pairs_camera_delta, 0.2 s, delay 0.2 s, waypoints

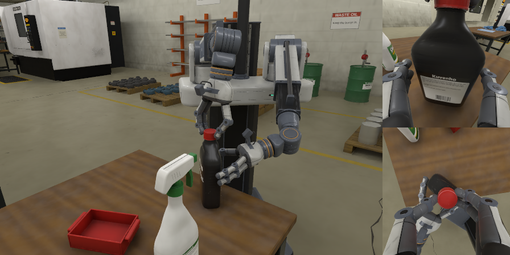R 56 11 727, -14 96 26, -70 -28 65, 30, tips 0 -23 145, 12 23 146, -12 24 146. L 70 113 769, -95 30 -9, -19 -35 92, 126, tips 0 75 145, 12 -74 147, -12 -74 147. Camera 489, -2 -94 -35

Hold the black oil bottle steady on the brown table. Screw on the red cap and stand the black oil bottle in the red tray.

R: position x=-1 y=+1 z=+1 rotation rx=+0.0 ry=-0.5 rz=+0.0 grip=-15 thumb thumb_x=+0 thumb_y=+21 thumb_z=-8 index index_x=+0 index_y=-18 index_z=-7 middle middle_x=+0 middle_y=-20 middle_z=-7 | L: position x=+3 y=-1 z=+0 thumb thumb_x=+0 thumb_y=+0 thumb_z=+0 index index_x=+0 index_y=+0 index_z=+0 middle middle_x=+0 middle_y=+0 middle_z=+0
